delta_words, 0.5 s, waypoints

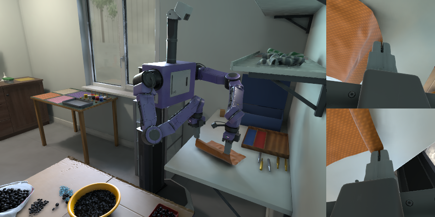R 217 556 1093, 7 100 -4, -90 4 -44, 2. L 349 550 911, -2 100 5, -58 3 -81, 2. Base. Camera 651, 1 33 94, 100 -2 0

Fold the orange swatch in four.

R right 65 up 10 away 49 tipnear 2 ccw 18 tipleft 2 open 2 L right 68 up 8 away 50 tipnear 1 cw 18 tipleft 2 close 2 B500500500
